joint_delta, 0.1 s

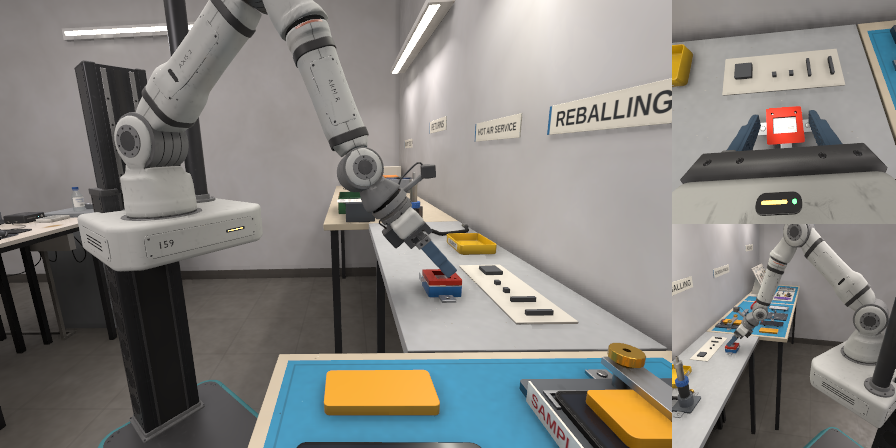R joints -22 44 115 -33 -22 -164, 611 266 858, 51 42 -76, 64 -77 1, 70. Torso joints 525. Camera 846 -276 1056, -66 72 -21, 75 67 -3

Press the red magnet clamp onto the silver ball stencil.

R507449539471509525500
